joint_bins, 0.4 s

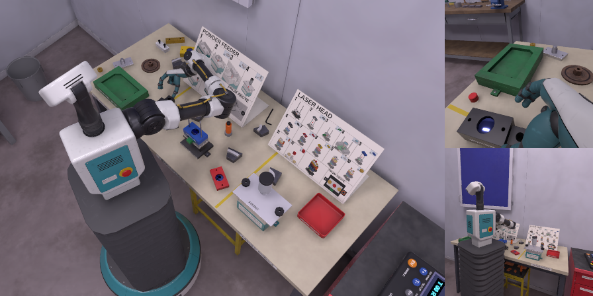R joints -1 67 90 116 -67 -19, 387 -389 89, -24 60 -76, 93 37 0, 68, tips 15 5 125, 24 88 126, 6 88 125, -10 40 66, -22 39 60. Torso joints 390. Base. Camera -836 4 1503, 48 -27 -84, -50 -87 0

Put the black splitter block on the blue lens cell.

129 124 125 124 125 126 180 128 128 128 128 128 128 128 128 128 128 128 128 128 128 128 128 128 128 128
